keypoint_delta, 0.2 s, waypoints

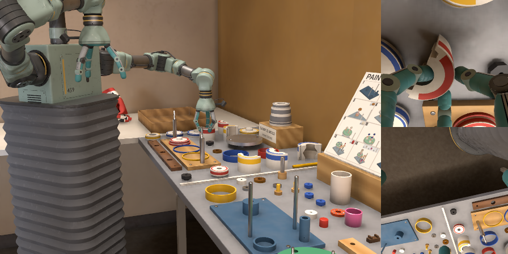R -294 103 1271, 0 100 0, 46 0 89, 142, tips 0 -82 147, 71 41 147, -71 41 147. L 65 415 1877, 0 100 0, 72 0 -69, 27, tips 0 21 147, 19 -12 147, -19 -11 147. Base. Camera 473, 0 21 98, 100 2 0

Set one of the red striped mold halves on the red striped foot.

Ri500500500 L500500500488500511511500489t500497499i497502499m504502500 B500500500
